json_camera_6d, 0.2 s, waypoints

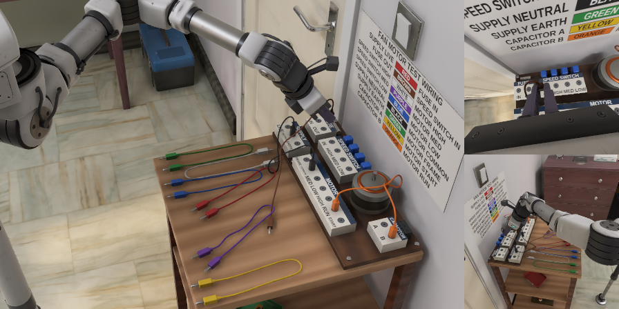R 214 -89 1362, 57 44 70, 36 63 -69, 10. Base. Camera 1802, -1 -74 -68
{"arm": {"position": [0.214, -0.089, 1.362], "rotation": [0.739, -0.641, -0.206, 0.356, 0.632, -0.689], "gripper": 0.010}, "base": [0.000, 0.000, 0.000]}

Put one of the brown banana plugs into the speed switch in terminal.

{"arm": {"position": [0.225, -0.071, 1.383], "rotation": [0.735, -0.623, -0.267, 0.290, 0.645, -0.707], "gripper": 0.000}, "base": [0.000, 0.000, 0.000]}
